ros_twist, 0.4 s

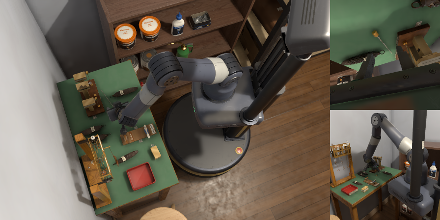R 551 33 825, 32 -54 -78, 91 40 9, 50. Camera 419 605 2236, -7 -36 -93, -100 9 4

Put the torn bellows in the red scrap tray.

twist: {linear: {x: 0.024, y: -0.052, z: 0.050}, angular: {x: 0.75, y: -0.29, z: -0.68}}
gripper: {position: 0.050}
